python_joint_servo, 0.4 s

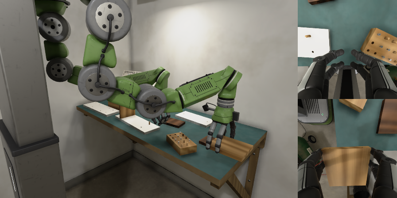R joints 26 -14 67 54 51 -136 24, 459 -382 131, 0 0 -100, 100 2 0, 113, tips 19 -68 148, 18 62 148, -18 62 148, -18 -67 147. L joints -28 1 54 46 136 125 -108, 495 -20 94, 0 1 -100, -4 -100 -1, 16, tips 18 16 147, 18 -16 146, -18 -16 147, -18 16 146. Torso joints 738. Base. Camera -219 -672 503, 67 69 -28, 72 -69 0
right.servo_j([0.453, -0.239, 1.166, 0.942, 0.888, -2.371, 0.415])
right.gripper.move(0.113)
right.move_thumb(0.019, -0.068, 0.148)
right.move_index(0.018, 0.062, 0.148)
right.move_middle(-0.018, 0.062, 0.148)
right.move_ring(-0.018, -0.067, 0.147)
left.servo_j([-0.485, 0.010, 0.941, 0.799, 2.374, 2.174, -1.891])
left.gripper.move(0.016)
left.move_thumb(0.018, 0.016, 0.147)
left.move_index(0.018, -0.016, 0.146)
left.move_middle(-0.018, -0.016, 0.147)
left.move_ring(-0.018, 0.016, 0.146)
torso.move(0.738)
base.move(0.000, 0.000, 0.000)

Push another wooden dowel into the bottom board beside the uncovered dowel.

right.servo_j([0.451, -0.240, 1.167, 0.943, 0.887, -2.371, 0.416])
right.gripper.move(0.099)
right.move_thumb(0.019, -0.031, 0.150)
right.move_index(0.018, -0.004, 0.136)
right.move_middle(-0.018, -0.004, 0.136)
right.move_ring(-0.018, 0.008, 0.134)
left.servo_j([-0.664, 0.118, 0.908, 0.688, 2.409, 2.122, -2.188])
left.gripper.move(0.017)
left.move_index(0.018, -0.017, 0.146)
left.move_ring(-0.018, 0.017, 0.146)
